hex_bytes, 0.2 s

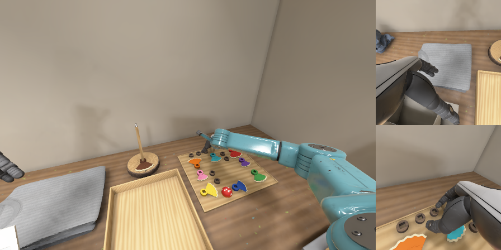R 93 466 605, -42 87 28, 52 -2 85, 22, tips 15 21 125, 15 73 125, 6 43 74. L -389 246 227, 50 86 -2, 78 -47 -41, 96, tips 15 12 123, 21 -106 124, 4 -106 125. Base. Head -36 28. Camera 530, 0 47 88, 100 0 0

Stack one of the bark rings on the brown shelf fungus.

82E7F88F1800800800C55800800800800800800800800800800800800800800800000800800800800800800800800800800800800800800
